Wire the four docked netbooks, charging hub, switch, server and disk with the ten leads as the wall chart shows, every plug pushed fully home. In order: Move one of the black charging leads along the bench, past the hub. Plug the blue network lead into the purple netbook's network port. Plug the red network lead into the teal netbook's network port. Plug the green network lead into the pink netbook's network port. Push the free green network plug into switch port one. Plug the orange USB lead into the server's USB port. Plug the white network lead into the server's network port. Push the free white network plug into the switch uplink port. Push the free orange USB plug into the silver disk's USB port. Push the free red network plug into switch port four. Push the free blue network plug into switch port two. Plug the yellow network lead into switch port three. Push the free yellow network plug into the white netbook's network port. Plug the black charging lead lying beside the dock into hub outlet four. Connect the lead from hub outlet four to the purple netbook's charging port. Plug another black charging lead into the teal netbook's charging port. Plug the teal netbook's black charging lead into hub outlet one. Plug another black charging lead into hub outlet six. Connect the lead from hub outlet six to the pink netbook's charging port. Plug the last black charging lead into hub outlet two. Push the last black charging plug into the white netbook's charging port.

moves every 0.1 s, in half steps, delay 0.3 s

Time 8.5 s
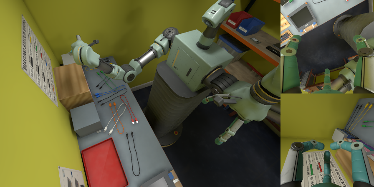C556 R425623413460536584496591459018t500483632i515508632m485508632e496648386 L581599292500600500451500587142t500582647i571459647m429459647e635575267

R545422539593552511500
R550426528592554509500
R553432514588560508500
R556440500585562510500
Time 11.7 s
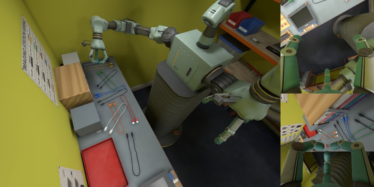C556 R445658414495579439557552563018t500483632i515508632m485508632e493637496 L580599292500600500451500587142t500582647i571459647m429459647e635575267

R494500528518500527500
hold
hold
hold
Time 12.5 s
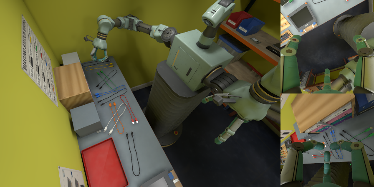C556 R441660422472584453543554572018t500483632i515508632m485508632e498632503 L580599292500600500451500587142t500582647i571459647m429459647e635576267

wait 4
R502500500 L502500500
R502508500e498518496 L502508500e496510500
R502520500e498530496 L504520500e496522500
R502534500e498544496 L504534500e498536500
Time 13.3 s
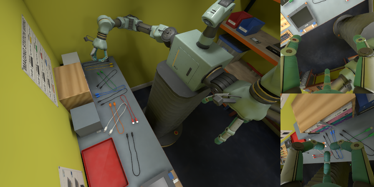C556 R441660421472584453543554572018t500483632i515508632m485508632e498632503 L580599292500600500451500587142t500582647i571459647m429459647e635575267

R502546500e498550498 L502546500e498548500
R504558500e500558498 L502558502e496558498
R504562502e500560500 L502564502e496562496
R502558502e500558498 L504560502e496560498
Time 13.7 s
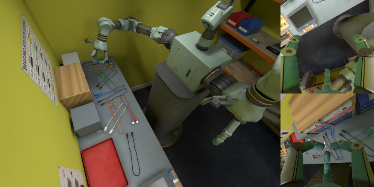C556 R441663421472584453543554572018t500483632i515508632m485508632e498636502 L580602292500600500451500587142t500582647i571459647m429459647e635579267

R502552502e498556498 L504554500e498556498
R502552500e498556498 L504552500e496554500
R502552500e498558498 L502554500e496554500
R502550500e496558496 L502552500e496554500
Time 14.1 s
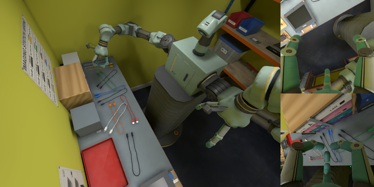C556 R441673421472584453543554572018t500483632i515508632m485508632e498645503 L580612292500600500451500587142t500582647i571459647m429459647e635588266

R502550500e498558498 L502552500e498554500
R502552500e498556498 L502552500e498554500
R504550500e498556498 L504550500e498552500
R504548500e498554498 L504548500e498550500
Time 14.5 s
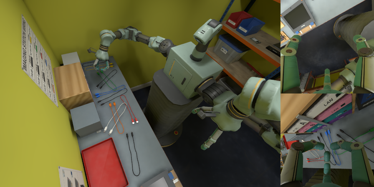C556 R441683422472584453543554572018t500483632i515508632m485508632e498654503 L580622292500600500451500587142t500582647i571459647m429459647e635597266

R502548500e498552498 L504548500e498550500
R502550500e498554498 L502550500e496552500
R502550500e498556498 L502550500e496552500
R502550500e498556498 L502552500e496552500
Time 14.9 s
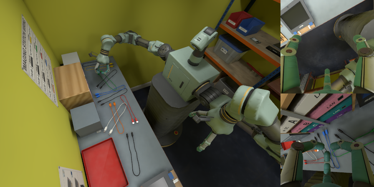C556 R441691421472584453543554572018t500483632i515508632m485508632e498663503 L580629292500600500451500587142t500582647i571459647m429459647e635606266

R502550500e498554498 L502550502e498552500
R502550500e498554498 L502550502e498552500
R502548502e498554498 L502550500e498552500
R502544502e498554498 L502546500e498550502
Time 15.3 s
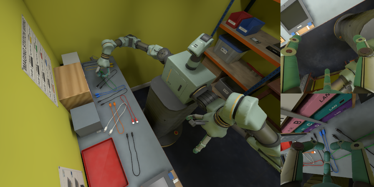C556 R441700421472584453543554572018t500483632i515508632m485508632e498671503 L580639292500600500451500587142t500582647i571459647m429459647e635615266

R502538500e496554496 L502540500e498544506
R502528500e496542496 L504528500e498532506
hold
hold
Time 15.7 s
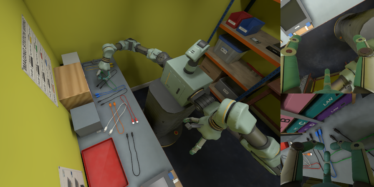C556 R441708422472584453543554572018t500483632i515508632m485508632e498680503 L580647292500600500451500587142t500582647i571459647m429459647e635623266

hold
L502502500
hold
hold
hold
